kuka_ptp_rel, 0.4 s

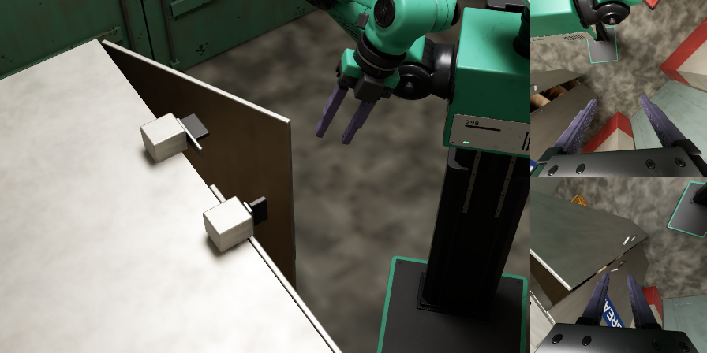R joints 3 135 46 109 127 -113 27, 347 -293 1405, 20 -35 -91, -18 91 -38, 32. L joints 5 146 28 83 -30 115 -159, 295 199 1423, 0 0 -100, 0 100 0, 80. Torso joints 870. Camera 1186 -163 2369, -60 -17 -78, -22 97 -5

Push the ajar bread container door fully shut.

R: PTP_REL {A1 20.30, A2 -5.86, A3 -15.90, A4 14.86, A5 -11.82, A6 2.65, A7 -13.41}
L: PTP_REL {A1 -0.10, A2 -0.04, A3 -0.06, A4 -0.12, A5 -0.09, A6 0.01, A7 -0.13}
